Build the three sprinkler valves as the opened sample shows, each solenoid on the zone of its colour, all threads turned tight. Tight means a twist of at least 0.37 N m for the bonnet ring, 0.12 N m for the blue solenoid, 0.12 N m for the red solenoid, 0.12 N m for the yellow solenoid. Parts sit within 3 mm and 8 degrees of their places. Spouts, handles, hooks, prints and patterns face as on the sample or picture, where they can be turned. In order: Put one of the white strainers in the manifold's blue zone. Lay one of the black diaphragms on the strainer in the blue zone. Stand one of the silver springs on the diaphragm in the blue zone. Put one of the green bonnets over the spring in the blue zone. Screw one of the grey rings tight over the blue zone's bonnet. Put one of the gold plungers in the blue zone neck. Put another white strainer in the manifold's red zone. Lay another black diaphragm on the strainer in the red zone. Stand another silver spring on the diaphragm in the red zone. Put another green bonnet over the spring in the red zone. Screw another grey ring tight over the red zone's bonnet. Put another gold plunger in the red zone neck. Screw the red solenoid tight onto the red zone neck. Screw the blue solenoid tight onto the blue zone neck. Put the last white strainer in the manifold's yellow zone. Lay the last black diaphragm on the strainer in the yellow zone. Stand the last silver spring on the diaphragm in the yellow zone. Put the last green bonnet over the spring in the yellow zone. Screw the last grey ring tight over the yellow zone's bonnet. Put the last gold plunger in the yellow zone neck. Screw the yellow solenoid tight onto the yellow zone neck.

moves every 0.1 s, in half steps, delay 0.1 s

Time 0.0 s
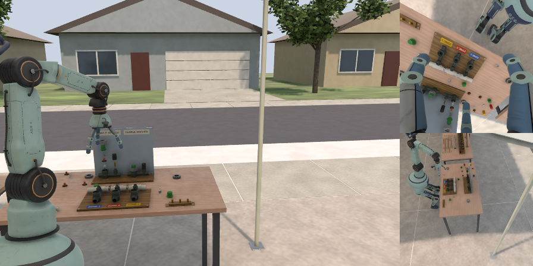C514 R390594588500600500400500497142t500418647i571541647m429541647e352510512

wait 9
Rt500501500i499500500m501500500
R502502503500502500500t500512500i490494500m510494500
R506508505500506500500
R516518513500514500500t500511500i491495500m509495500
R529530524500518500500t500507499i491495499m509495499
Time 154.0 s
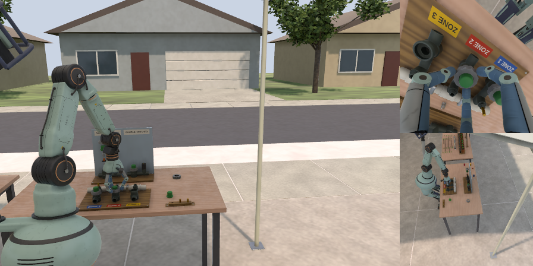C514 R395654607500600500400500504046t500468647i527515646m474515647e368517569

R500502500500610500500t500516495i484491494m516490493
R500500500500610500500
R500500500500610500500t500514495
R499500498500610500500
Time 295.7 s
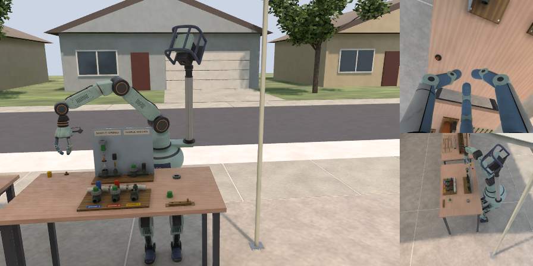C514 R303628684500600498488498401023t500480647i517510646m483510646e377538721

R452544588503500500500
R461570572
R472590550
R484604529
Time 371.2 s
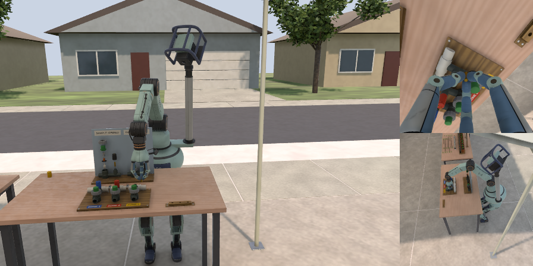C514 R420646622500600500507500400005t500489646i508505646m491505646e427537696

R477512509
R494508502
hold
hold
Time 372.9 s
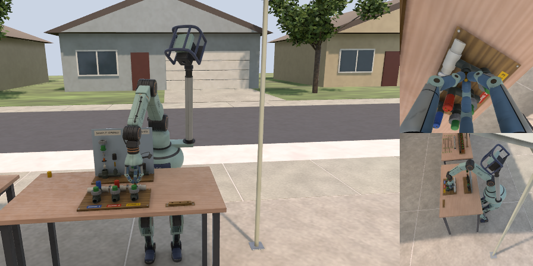C514 R415652623500600500508500400005t500489646i508505646m491505646e425539694

hold
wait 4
Rt500501500i498499499m502498499
Rt500499500i499500500m501500500
Rt500498500i502501500m498501500
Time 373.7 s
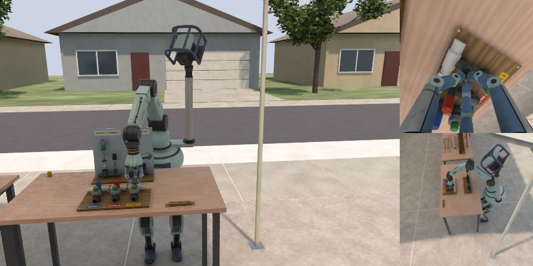C514 R415652623500600500508500400005t500489646i508505646m491505646e425539694

Rt500496500i504502500m496502500
Rt500489500i511506500m490506500
Rt500487500i514508500m487507500
Ri511506500m490506500
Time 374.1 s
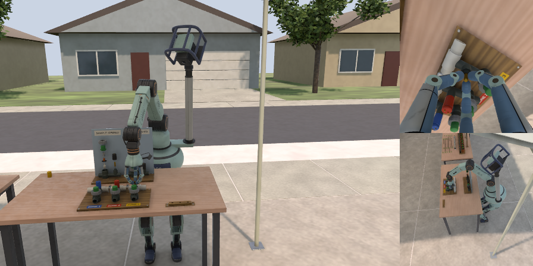C514 R415653623500600500508500400018t500482646i514508646m485508646e425539694

hold
hold
hold
R500496500
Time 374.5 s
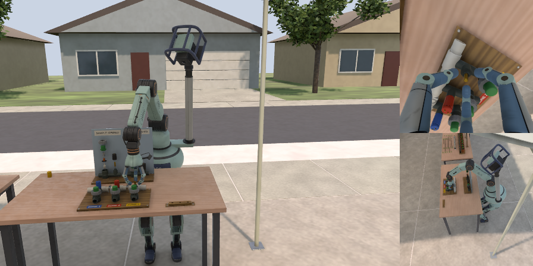C514 R415653623500600500508500400036t500474646i523513646m478513646e425539694

R500492500
R500480500
R496460501
R481446504500498500500
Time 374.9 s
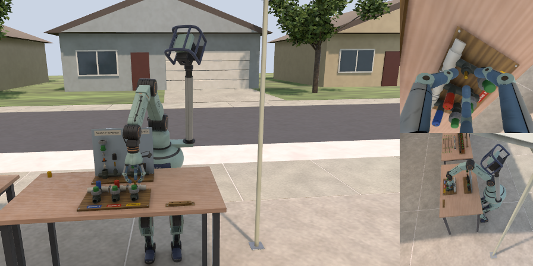C514 R415648623500600500508500400036t500474646i523513646m478513646e425537696

R460436509
R434440518502496499500
R409452523502494499500
R395472525500492500500
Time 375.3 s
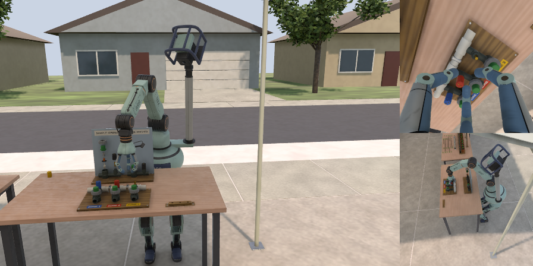C514 R401635626501600500511500401036t500474646i523513646m478513646e421532702

R387486527500490500500
R388496528501490502500
R388498528501490502500
R385498528501488502500
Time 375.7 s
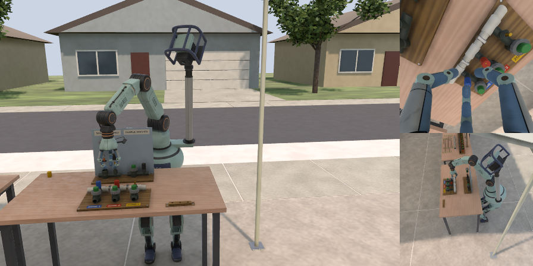C514 R376633633501600500519500402036t500474646i523513646m478513646e411533704

R385500528501486502500
R385500528500484500500
R389498527500482500500
R387498531500480503500
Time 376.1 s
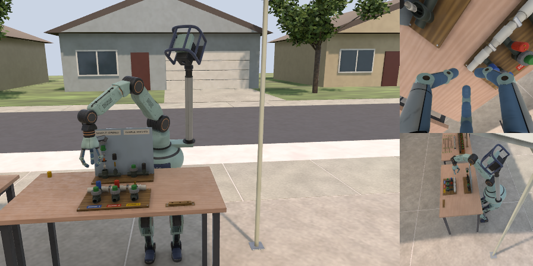C514 R350633639501600500531500405036t500474646i523513646m478513646e399537703

R388500536500480503500
R390498542500480500500
R393498547500478500500
R393498554501476502500
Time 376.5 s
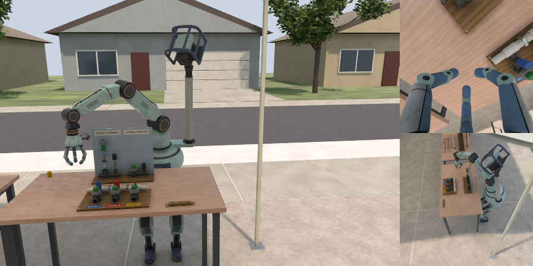C514 R326632648501600500546499411036t500474646i523513646m478513646e387543705

R398498560501478502500
R403498567498480501500
R408500571498480501500
R410500577501482502500
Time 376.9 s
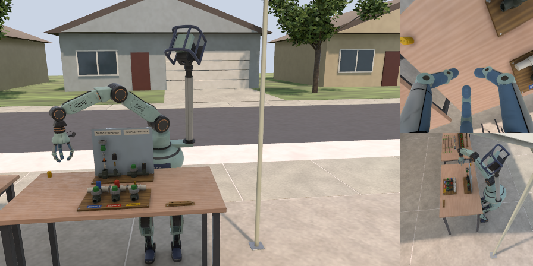C514 R307632661501600499558499419036t500474646i523513646m478513646e378547709

R412498577501484502500
R412500577501486502500
R412506580500486500500
R416522575500488500500
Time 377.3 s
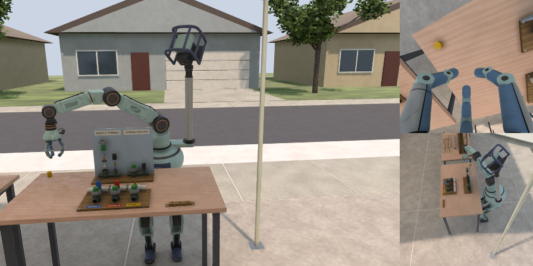C514 R287632678500600500568500426036t500474646i523513646m478513646e366553716

R422542570501490502500
R436562555501490502500
R455580540500492500500
R471584525500494500500
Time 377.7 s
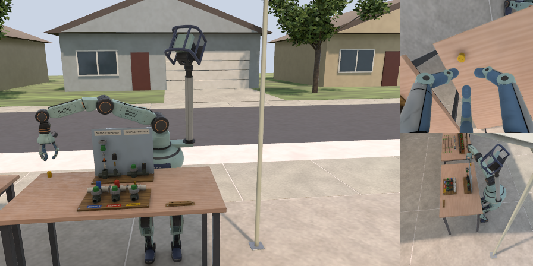C514 R272643692501600500573500432036t500474646i523513646m478513646e353566722

R487574512500496503500
R495552503500496503500
R500528500
R500512500
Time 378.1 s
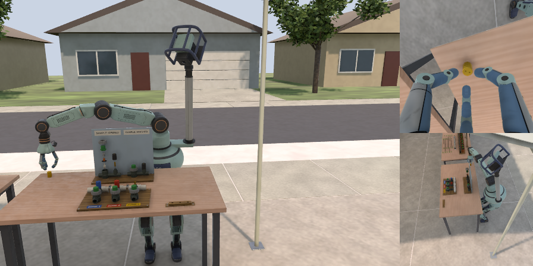C514 R269657695500600500576500435036t500474646i523513646m478513646e349575723

hold
hold
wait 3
R502502499
R502508499
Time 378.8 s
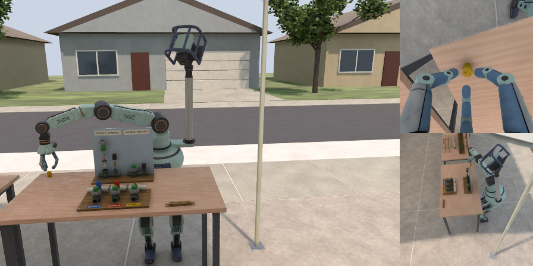C514 R269658695500600500576500435036t500474646i523513646m478513646e349575723

R503518498
R503528498
R503530498
R502526499
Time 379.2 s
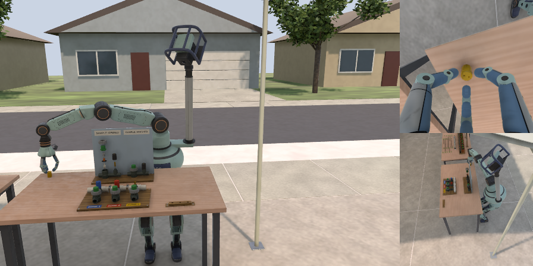C514 R270663694500600500576500435036t500474646i523513646m478513646e349577723

R500516500
R500508500
R500504500
hold
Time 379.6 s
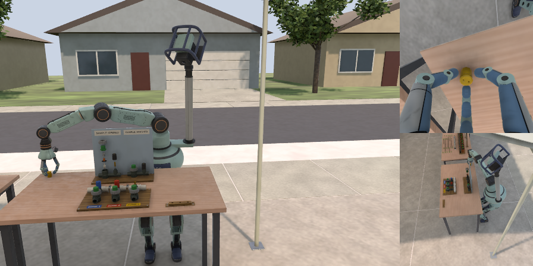C514 R270665694500600500576500435036t500474646i523513646m478513646e349578722

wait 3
Rt500504500i496498500m503498500
hold
hold
Rt500504500i496498500m503498500
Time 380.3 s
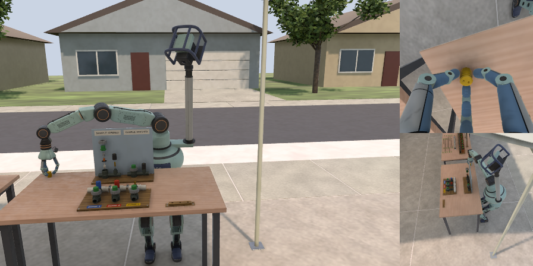C514 R270665694500600500576500435030t500477646i520511646m480512646e349578722

Rt500504500i496498500m503498500
Rm503498500
Rt500504500i496498500m503498500
Rt500499500i501500500m503498500
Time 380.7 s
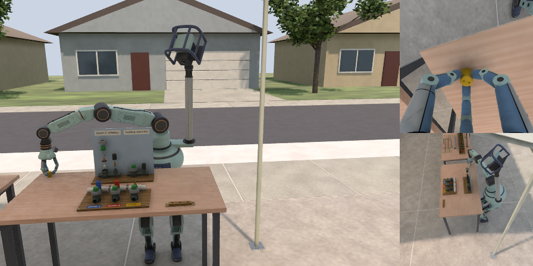C514 R270665694500600500576500435022t500481647i517510647m483510646e349578722

Rm504498500
Rt500502499i497498499m501499499
Rt500507498i492495497m506497497
Rt500508497i490495496m506497496
R500498500500498500500t500508497i490494495m508495496
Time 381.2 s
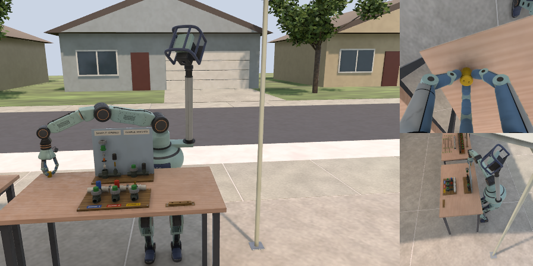C514 R270665694500600500576500435021t500481646i517510647m484509646e349578722

R500492500m509495496
R507478495500494500500
R518462487500490500500
R539454472500488500500
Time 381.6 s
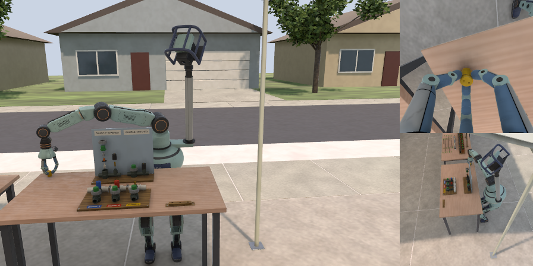C514 R270663694500600500577500437020t500482646i516510646m485508646e350576722

R564456455500484500500
R583462441500480500500t500508497i490493495
R594470433502476499500
R598476430500472497500i489493494m510495495
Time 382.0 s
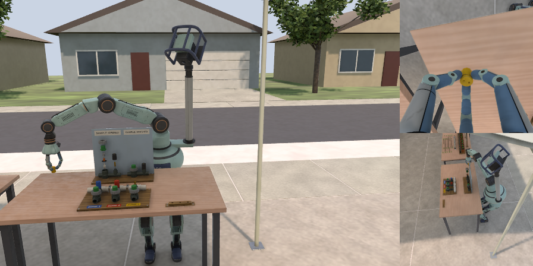C514 R283654685499600500584500446020t500482646i516510646m485508646e359562717

R599480429499466498500t500510496i488492494m511494495
R598482430500462500500t500511495i486492493m512494494
R598482430502460499500t500509496i488493494m510495495
R597484433500458497500t500507497i490494495m508496496
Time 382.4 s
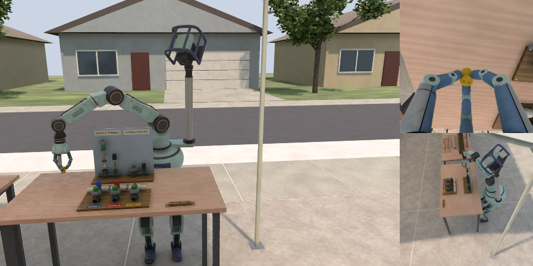C514 R307649667499600500596501472019t500482646i516510646m485509646e376548709

R601482435499452498500i490493495m509496496
R603482441499448498500t500508497
R605482447499446498500
R604482450500444500500
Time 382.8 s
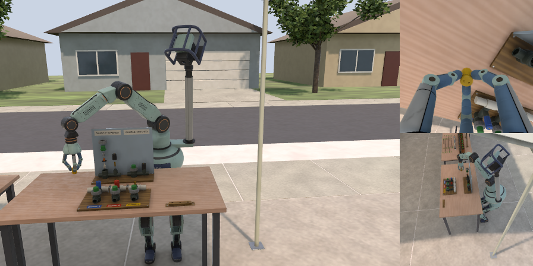C514 R327646655500600500600500504020t500482646i516510646m485509646e386543705

R608482452502442499500
R610484458500444497500
R613482462499446498500
R611482463499452498500
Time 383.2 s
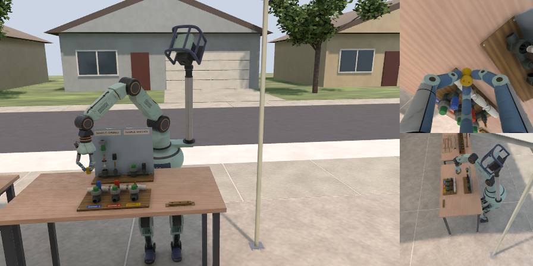C514 R354641643500600500586500551020t500482647i516510646m485509646e403535704

R613482462500454500500i490494495m508495496
R611482463502458499500i489494495
R612482464500464497500i490494495
R612484464499468498500m508496496
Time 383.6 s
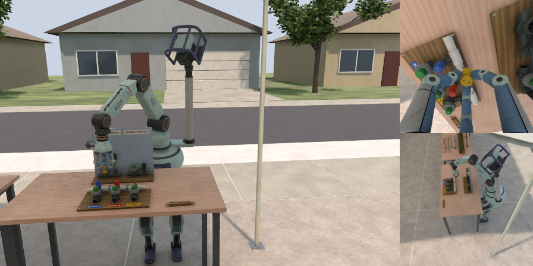C514 R379637635499600500564500577020t500482647i516510646m485509646e414532704

R612486464499470498500t500508496i489493494m509495495
R609494464499474498500i490494495m508496496
R600504465500480500500m509496496
R587516470502482499500m508496496
